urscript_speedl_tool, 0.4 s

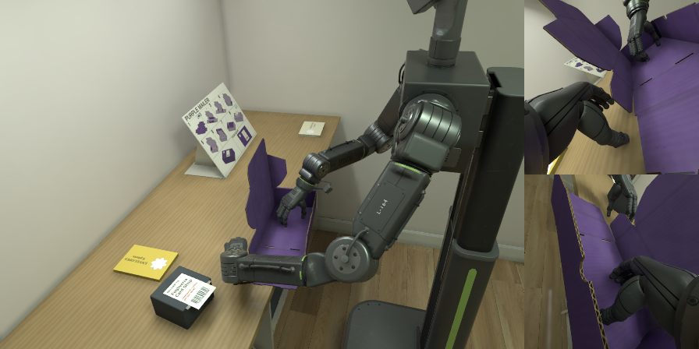R 53 815 1010, -1 100 0, -88 -1 -47, 60, tips 11 3 104, 18 75 105, 3 75 105, -11 76 102, -23 78 91. L -110 799 824, -2 93 37, 6 38 -93, 56, tips 13 -5 105, 18 -74 105, 3 -74 105, -10 -75 102, -23 -74 92. Base. Camera 1629, -4 53 85, 100 7 0

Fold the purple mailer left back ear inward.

speedl(in_tool([0.000, 0.001, 0.000, 0.00, 0.00, 0.00]), a=5) # right
rq_move(65) # right
set_thumb([0.000, 0.000, 0.000]) # right
set_index([0.000, 0.000, 0.000]) # right
set_middle([0.002, 0.000, 0.002]) # right
set_ring([0.000, 0.000, 0.000]) # right
set_little([0.000, 0.000, 0.000]) # right
speedl(in_tool([0.146, 0.012, 0.004, -0.10, -0.01, -0.03]), a=5) # left
rq_move(78) # left
set_thumb([0.000, 0.000, 0.000]) # left
set_index([0.000, 0.000, 0.000]) # left
set_middle([0.000, 0.000, 0.000]) # left
set_ring([0.000, 0.000, 0.000]) # left
set_little([0.000, 0.000, 0.000]) # left
set_base([0.000, 0.000, 0.000])
